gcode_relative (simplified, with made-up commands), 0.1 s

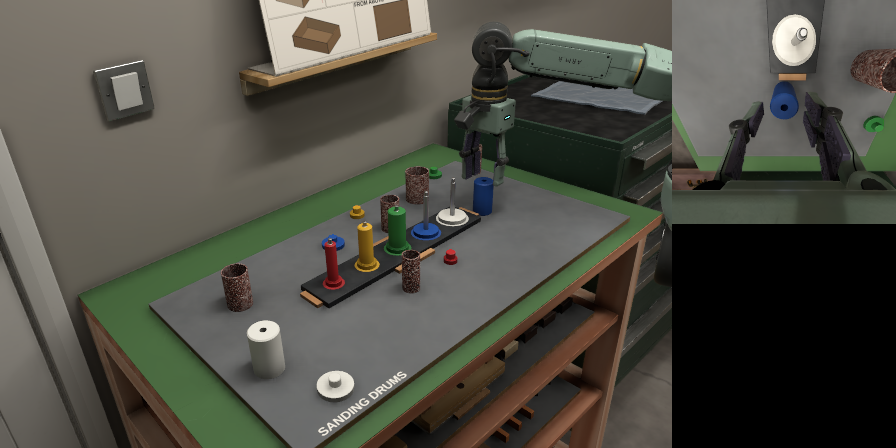R 670 -142 100, 0 0 -100, 100 0 0, 52. Base. Camera 44 733 579, 69 -54 -48, -65 -76 -7

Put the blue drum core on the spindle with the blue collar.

G91 G1 X-0.6 Y0.1 Z-7.5 A0.0 B0.0 C0.0 S32.2
